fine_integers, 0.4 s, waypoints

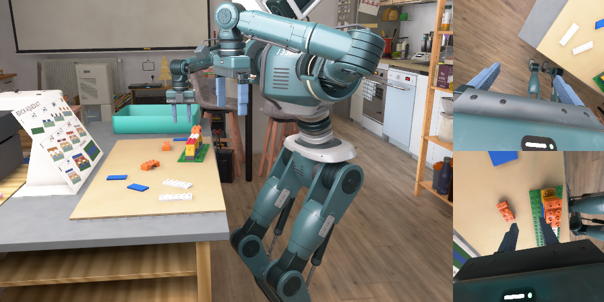R 313 -387 131, 0 1 -100, -90 43 0, 44. L 402 272 302, 1 -1 -100, 0 -100 1, 110. Base. Camera 826 1175 487, -40 -87 -29, -91 42 -2
31250,-38708,13072,-16787,26494,56,4391,40153,27246,30228,31345,8,100,11000,0,0,0

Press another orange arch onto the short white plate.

36910,-41699,7527,-18138,25618,-3,4391,40157,27250,30217,31344,11,96,11000,1,-2,0
